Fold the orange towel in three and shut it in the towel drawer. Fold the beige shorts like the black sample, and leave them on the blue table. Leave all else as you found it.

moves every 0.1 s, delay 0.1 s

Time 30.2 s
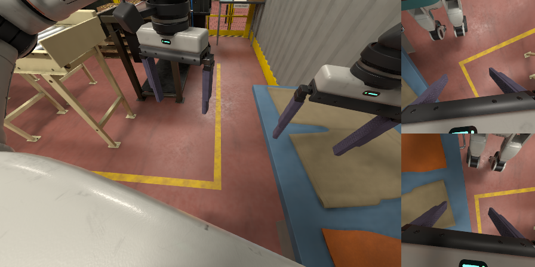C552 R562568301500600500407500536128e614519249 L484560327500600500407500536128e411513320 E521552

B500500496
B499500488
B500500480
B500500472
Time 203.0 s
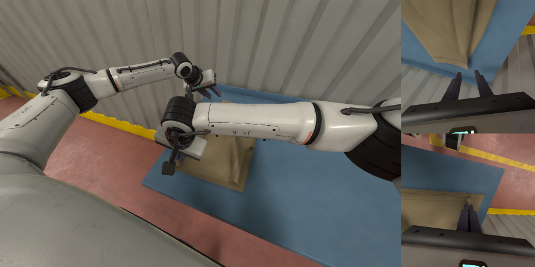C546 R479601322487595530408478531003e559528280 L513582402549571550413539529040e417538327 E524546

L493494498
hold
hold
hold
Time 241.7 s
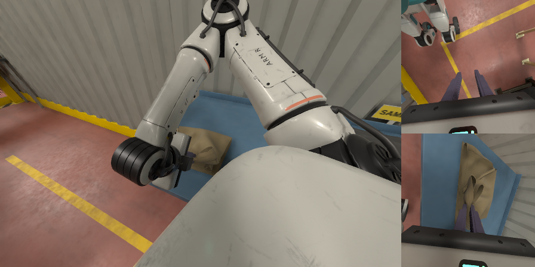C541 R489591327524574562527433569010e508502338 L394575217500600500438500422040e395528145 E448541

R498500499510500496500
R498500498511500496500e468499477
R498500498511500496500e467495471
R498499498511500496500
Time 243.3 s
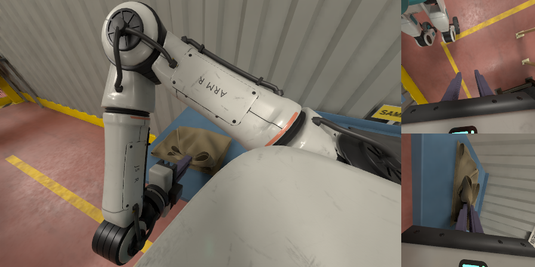C541 R486590326534536587513407534007e476507312 L394575217500600500438500422040e395528145 E448541

R487499515
R488504513
R490508510
R493510505
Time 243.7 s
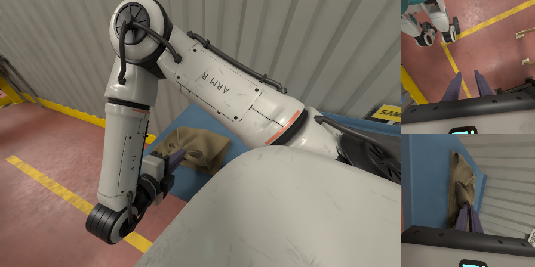C541 R481590332534536587513407533007e477506314 L394575217500600500438500422040e395528145 E448541

R496511500500499500500
R502510494
R507507490
R511504487
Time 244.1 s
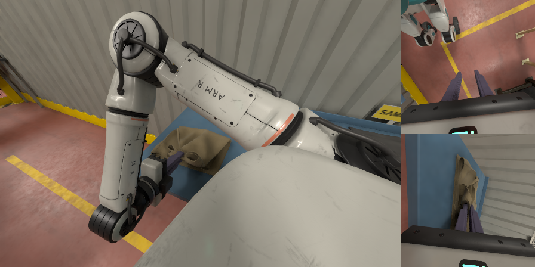C541 R479594332534536587513407533007e475510314 L394575217500600500438500422040e395528145 E448541

R513503485
R513502485
R513502488
R512502491
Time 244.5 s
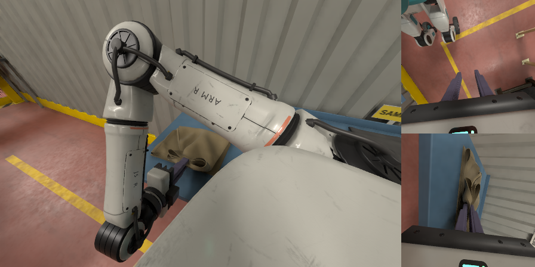C541 R484596326533536587513407534007e473512311 L394575217500600500438500422040e395528145 E448541

R510502493
R505501496
hold
hold
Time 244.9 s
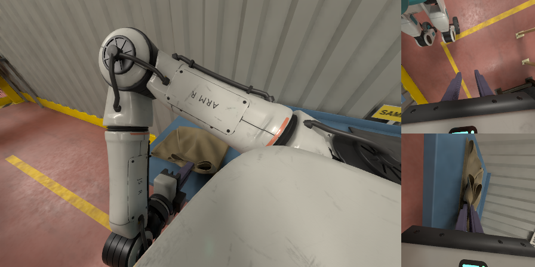C541 R488597323533536587513407534007e472513310 L394575217500600500438500422040e395528145 E448541

R500500500500500500529
hold
hold
hold
hold
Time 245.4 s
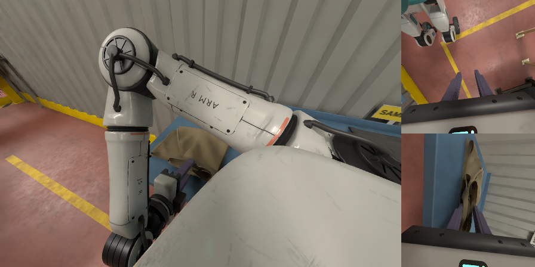C541 R488597323533536587513407534036e472513310 L394575217500600500438500422040e395528145 E448541

R500500499
hold
R499499497
R498499495
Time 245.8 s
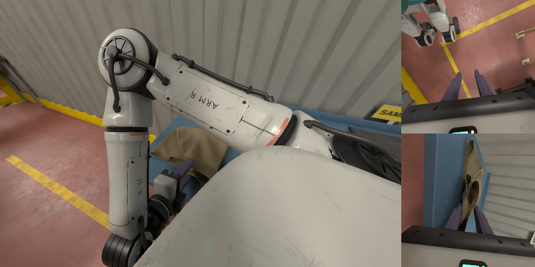C541 R488597323533536587513407534036e472513310 L394575217500600500438500422040e395528145 E448541

R496498492
R495498488
R493497485499500500500
R492496484498500500500
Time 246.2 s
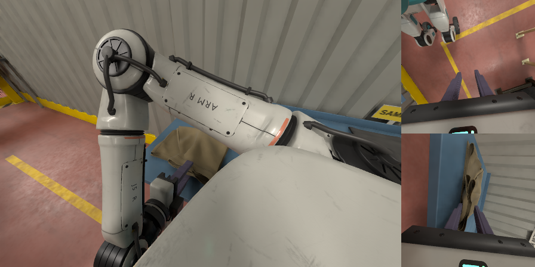C541 R487596319533536587513407534036e471514308 L394575217500600500438500422040e395528145 E448541

R491494484498500501500
R490493483498501501500
R490492483497500501500
R491491485496500502500e502488495
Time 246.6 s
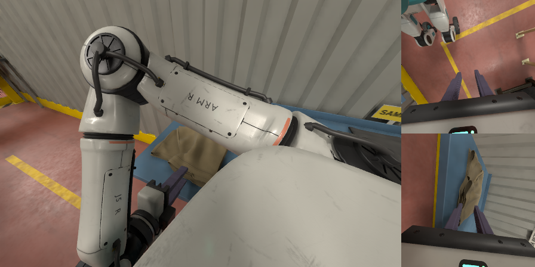C541 R483593312533539586514408536036e470513304 L394575217500600500438500422040e395528145 E448541

R492487489495500502500e506479495
R494484493494500502500e511472497
R496482496493500503500e516471504
R497482499493500503500e518473508
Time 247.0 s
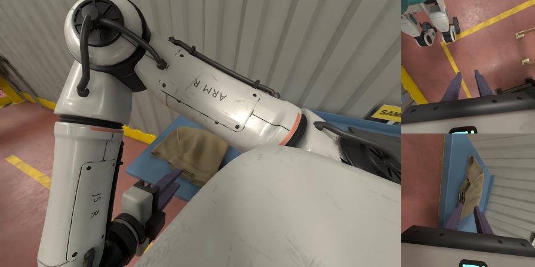C541 R479588306532546583517411543036e472504302 L394575217500600500438500422040e395528145 E448541

R499488500495500502500e513482505
Re505493501
hold
hold
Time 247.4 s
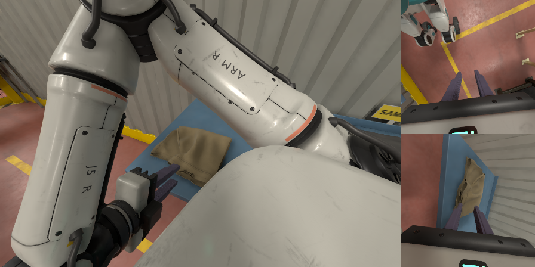C541 R479583306530554579520416550036e478496305 L394575217500600500438500422040e395528145 E448541

R498500505498500500464e505495504
R496501509495500502500e512489509
R494501512493501503500e517485511
R493501514492500503500e519488517
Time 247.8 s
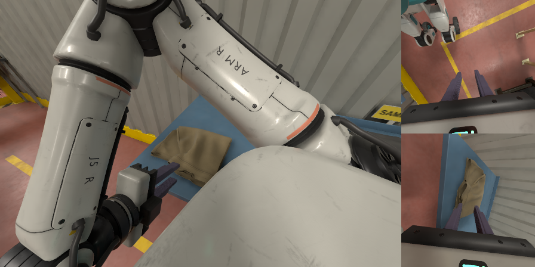C541 R478583308530557577520418553035e480494306 L394575217500600500438500422040e395528145 E448541

R492502516491500504500e522493524
R493504517490500504500
R493504518490500504500
R494505518490500504500e527505533
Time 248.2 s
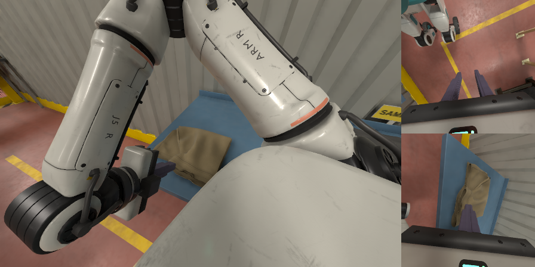C541 R475584315527568568525427563000e490490316 L394575217500600500438500422040e395528145 E448541

R495506518490500504500e528508532
R495507517490499504500
R496507516491499504500
R497507514492500504500
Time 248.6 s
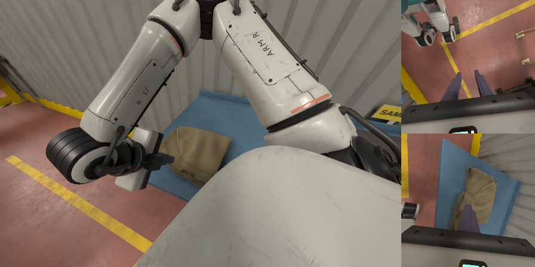C541 R472587323522579556529439574000e502493329 L394575217500600500438500422040e395528145 E448541

R498507512493500503500
R499505510494500502500
R499503506
hold
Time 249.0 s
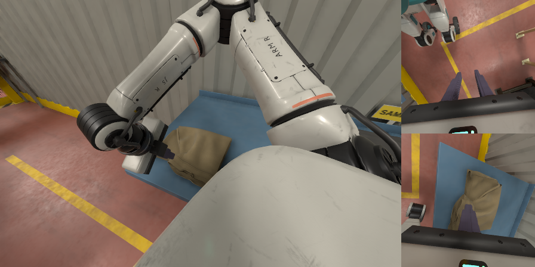C541 R471589328518586547531450581000e511496337 L394575217500600500438500422040e395528145 E448541

hold
hold
R503506500
R506512500
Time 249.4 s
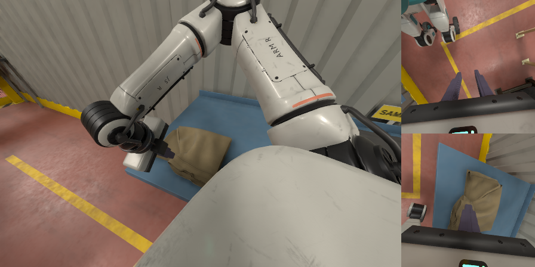C541 R471590329518587547531450581000e512496337 L394575217500600500438500422040e395528145 E448541

R505516500
R502517500
R501516500
R500515500
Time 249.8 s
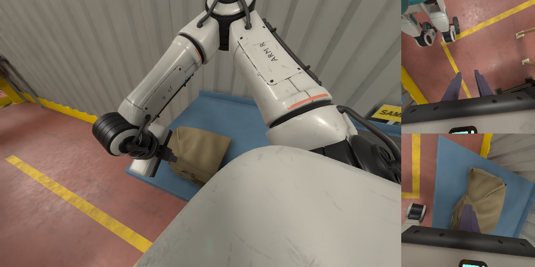C541 R473596329518587547531450581000e510499338 L394575217500600500438500422040e395528145 E448541

R500514500
R500512500
R500509500
R500506500e500508504
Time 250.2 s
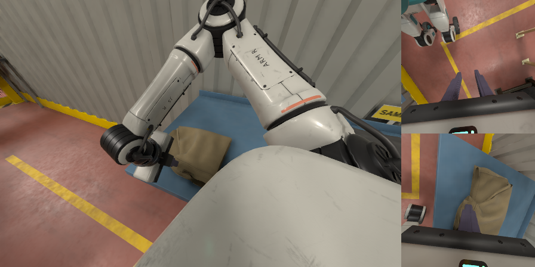C541 R473602329518586547531450581000e507502339 L394575217500600500438500422040e395528145 E448541

R500504500e502510506
Re502509505
R500502500
hold
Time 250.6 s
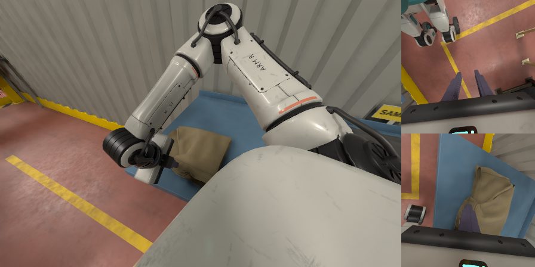C541 R473604329518586547531450581000e508506340 L394575217500600500438500422040e395528145 E448541

hold
R498501499
R496501497
R494502496
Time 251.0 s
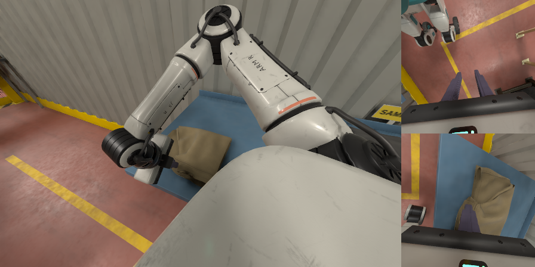C541 R472604328518586547531450581000e507506340 L394575217500600500438500422040e395528145 E448541

R493502495
R491501495
R490501494
R491501494
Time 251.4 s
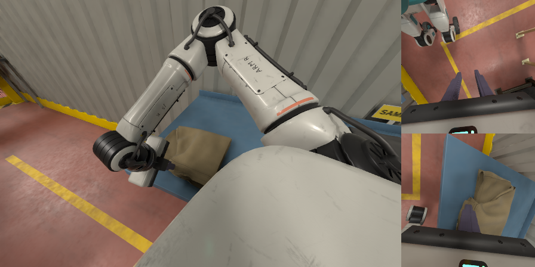C541 R469604327518586547531450580000e504506339 L394575217500600500438500422040e395528145 E448541

R492501495
R492500496
R493500496
hold
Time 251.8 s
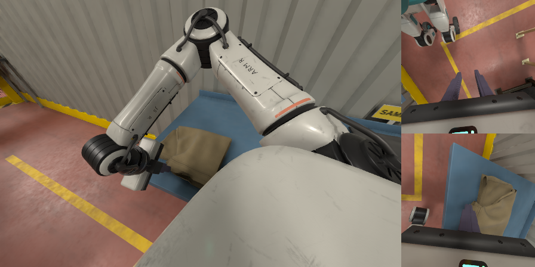C541 R466604324518586547531450581000e501507337 L394575217500600500438500422040e395528145 E448541

R499500499
hold
hold
R499495499501500500500
R499489498
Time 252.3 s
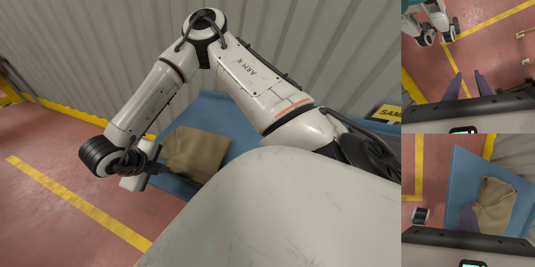C541 R465604324518586547531450581000e500507337 L394575217500600500438500422040e395528145 E448541

R498483499502500499500
R499480502502500499500
R500482508502500499500
R503486513502500499500
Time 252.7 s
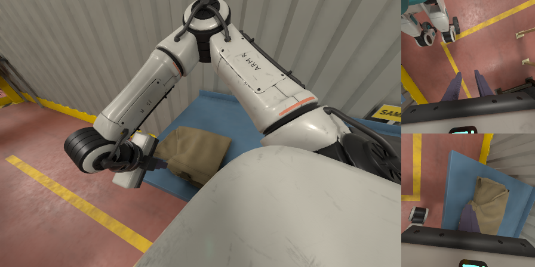C541 R465596324519585549531447579000e500504335 L394575217500600500438500422040e395528145 E448541

R504495516502500499500
R505504515502500499500
R504512510502500499500
R503516506
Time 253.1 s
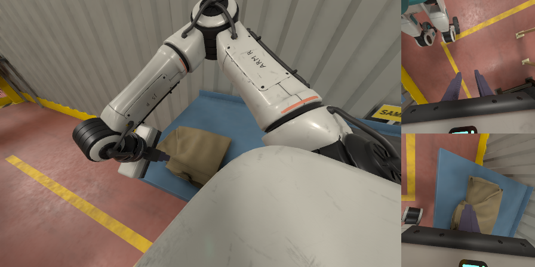C541 R466595330520583552530445578000e504503337 L394575217500600500438500422040e395528145 E448541

R501516503
R500515500
R500511499e495503499
R500508500
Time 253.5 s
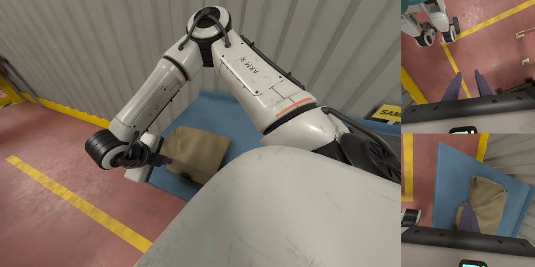C541 R467602331520583552530444577000e502507338 L394575217500600500438500422040e395528145 E448541

R500506500
R500505500
hold
hold
R499503499
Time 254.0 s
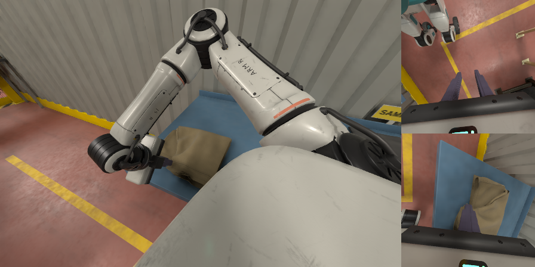C541 R467604332520583553530444577000e501507338 L394575217500600500438500422040e395528145 E448541

R498502498
R496502497
R495503496
R494503495
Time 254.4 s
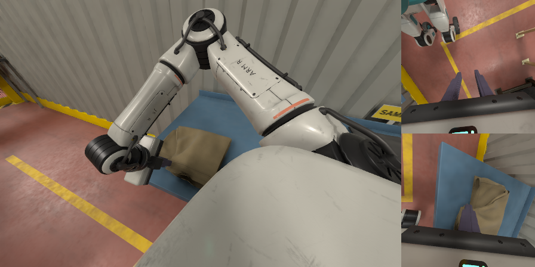C541 R466604331521582553530443577000e500507337 L394575217500600500438500422040e395528145 E448541

R493503494
R493503494
R493503495
R493503496
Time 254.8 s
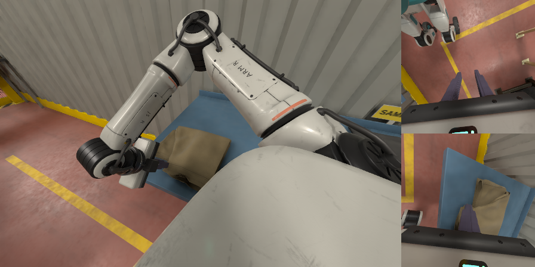C541 R463604329521582553530443577000e497508335 L394575217500600500438500422040e395528145 E448541

R494503496
hold
hold
hold
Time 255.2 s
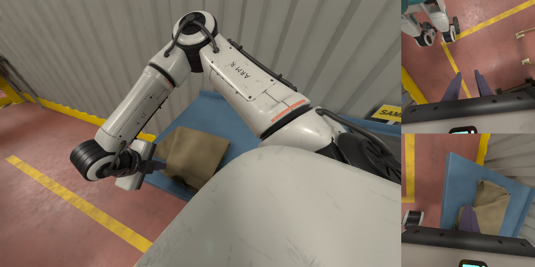C541 R462604328521582553530443577000e495508334 L394575217500600500438500422040e395528145 E448541

hold
R499500499
R499495499
R500490500
R500486500
R499483499
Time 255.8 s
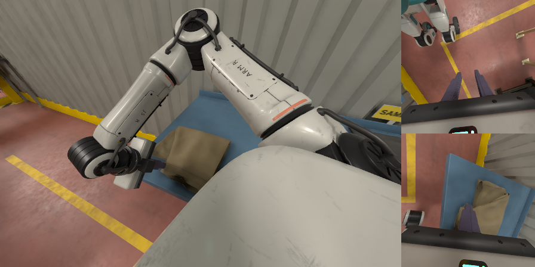C541 R462602327520583552530444577000e497507335 L394575217500600500438500422040e395528145 E448541

R498483498
R499489499
hold
hold
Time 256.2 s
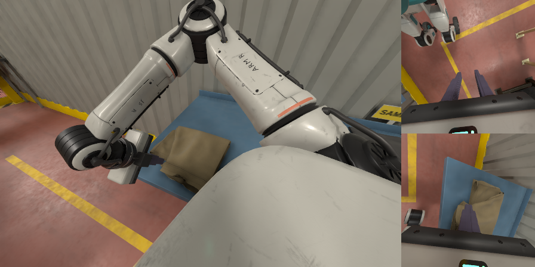C541 R461595327520583552530444577000e498504334 L394575217500600500438500422040e395528145 E448541

hold
R499493500498500501540
R497484499497500501540
R496479499496500501540
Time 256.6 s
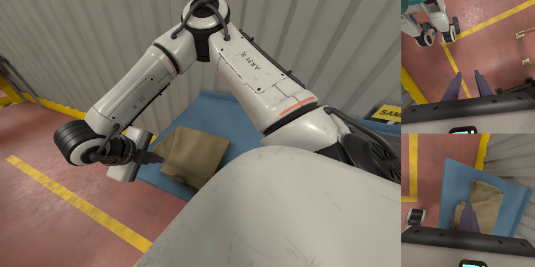C541 R461593327519584551530446578000e500503335 L394575217500600500438500422040e395528145 E448541

R494479499496500502540
R491478499496500502540
R489477499496500501538e507490498
R487478499495500502500e505491497
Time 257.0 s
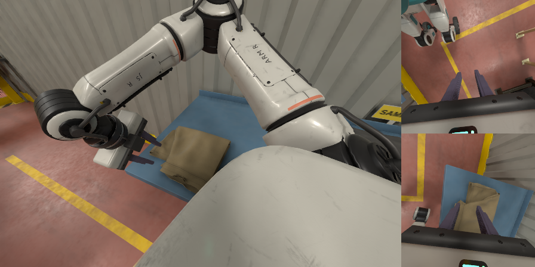C541 R458583326517587545531452582061e504499335 L394575217500600500438500422040e395528145 E448541

R485479498495500502500
R483480498495500502500
R482481498496500502500
R482483498496500502500
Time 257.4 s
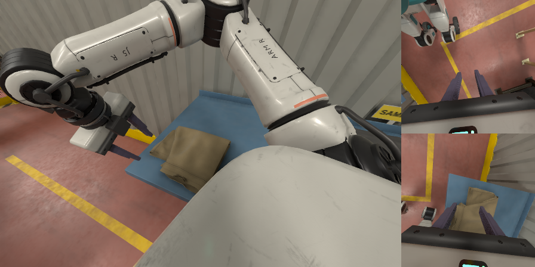C541 R451574326515591538533459585070e506496334 L394575217500600500438500422040e395528145 E448541

R482485498496500501500
R482487498496500501500
R485490498497500501500
R491494499
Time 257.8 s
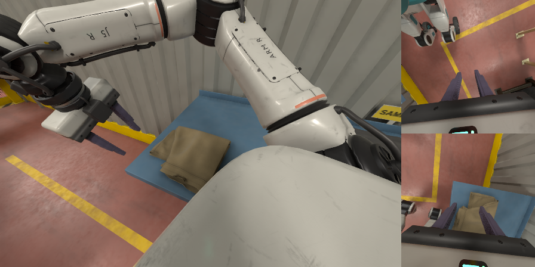C541 R443568325513594532534465587070e503496332 L394575217500600500438500422040e395528145 E448541

R497498499500500501500
hold
hold
hold
